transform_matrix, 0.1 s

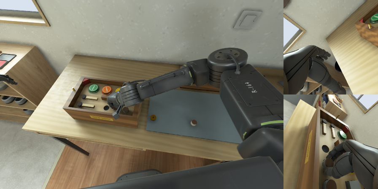R 433 67 972, -2 3 -100, 74 68 1, 19, tips 12 24 104, 19 56 106, 6 56 105, -9 36 47, -18 35 43. L 500 480 1091, 0 0 -100, -97 26 0, 81, tips 13 10 103, 18 -89 104, 3 -90 105, -11 -90 102, -24 -88 86. Base. Head -9 54. Camera 126 -8 1492, 57 -9 -81, -15 -99 0
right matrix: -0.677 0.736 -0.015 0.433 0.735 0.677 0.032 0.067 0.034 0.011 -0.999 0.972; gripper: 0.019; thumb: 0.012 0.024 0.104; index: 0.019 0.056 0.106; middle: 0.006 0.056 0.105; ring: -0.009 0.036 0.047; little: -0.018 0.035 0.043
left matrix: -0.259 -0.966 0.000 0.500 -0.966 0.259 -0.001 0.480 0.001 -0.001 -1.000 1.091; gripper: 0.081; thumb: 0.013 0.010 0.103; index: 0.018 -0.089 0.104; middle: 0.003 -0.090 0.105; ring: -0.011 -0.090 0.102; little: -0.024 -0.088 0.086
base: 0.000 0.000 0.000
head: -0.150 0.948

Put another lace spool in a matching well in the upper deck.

right matrix: -0.679 0.734 -0.016 0.433 0.733 0.679 0.030 0.067 0.033 0.009 -0.999 0.972; gripper: 0.005; thumb: 0.013 0.027 0.104; index: 0.020 0.053 0.105; middle: 0.005 0.055 0.105; ring: -0.009 0.035 0.047
left matrix: -0.259 -0.966 0.001 0.500 -0.966 0.259 -0.001 0.480 0.001 -0.001 -1.000 1.091
head: -0.147 0.947
